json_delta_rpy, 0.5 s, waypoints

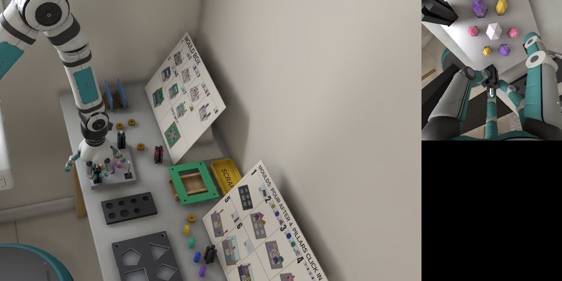R 411 53 71, 3 0 -100, -4 -100 0, 22, tips 0 -18 147, 90 -29 145, 11 16 146, -11 16 146, -89 -29 145. Base. Camera 204 -952 1335, 36 60 -72, 92 -36 15

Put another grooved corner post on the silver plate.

{"arm": {"position": {"x": 0.3, "y": 0.2, "z": -0.5}, "grip": 0.16, "thumb": {"thumb_x": 0.0, "thumb_y": -2.8, "thumb_z": -0.5}, "index": {"index_x": 0.5, "index_y": -0.2, "index_z": -0.5}, "middle": {"middle_x": 1.0, "middle_y": 2.2, "middle_z": -0.3}, "ring": {"ring_x": -1.5, "ring_y": 1.7, "ring_z": -0.4}, "little": {"little_x": -1.1, "little_y": -0.5, "little_z": -0.5}}, "base": {"forward": -0.2, "left": -0.2, "turn_left": 0.0}}
